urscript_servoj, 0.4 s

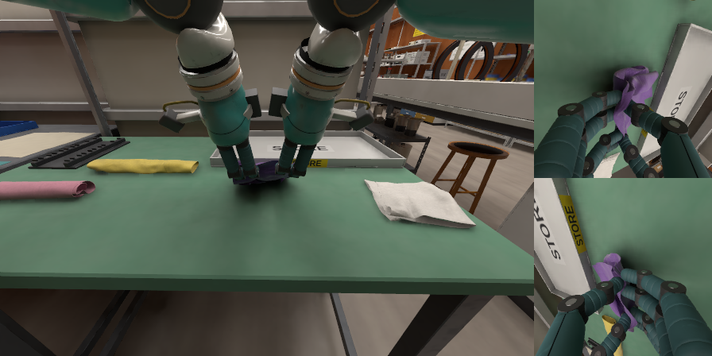R joints 75 40 -65 109 50 -82 -95, 506 -35 69, 48 13 -87, -88 7 -48, 0, tips 0 -7 144, 12 6 145, -12 4 146. L joints 86 44 -79 109 -124 72 93, 503 34 67, 47 -14 -87, 88 8 47, 0, tips 0 6 144, 12 -8 145, -12 -9 146. Torso joints 484. Base. Head 0 29. Camera 199 0 207, 88 0 -48, 0 -100 0
servoj([1.3162, 0.7012, -1.1338, 1.8974, 0.8743, -1.4329, -1.6647]) # right
rq_move(255) # right
set_thumb([0.000, -0.007, 0.144]) # right
set_index([0.012, 0.006, 0.145]) # right
set_middle([-0.012, 0.004, 0.146]) # right
servoj([1.5091, 0.7680, -1.3782, 1.9068, -2.1645, 1.2505, 1.6149]) # left
rq_move(255) # left
set_thumb([0.000, 0.006, 0.144]) # left
set_index([0.012, -0.008, 0.145]) # left
set_middle([-0.012, -0.009, 0.146]) # left
set_torso([0.484])
set_base([0.000, 0.000, 0.0000])
set_head([-0.0013, 0.4986])

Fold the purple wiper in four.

servoj([1.2623, 0.7015, -1.1963, 2.0354, 0.6980, -1.4771, -1.5305]) # right
set_thumb([0.000, 0.003, 0.139]) # right
set_index([0.012, 0.001, 0.143]) # right
set_middle([-0.012, -0.005, 0.142]) # right
servoj([1.4588, 0.7596, -1.4200, 2.0380, -2.3523, 1.3188, 1.7701]) # left
set_thumb([0.000, -0.003, 0.139]) # left
set_index([0.012, -0.001, 0.142]) # left
set_middle([-0.012, -0.001, 0.143]) # left
set_base([0.000, 0.000, 0.0001])
set_head([-0.0004, 0.4957])
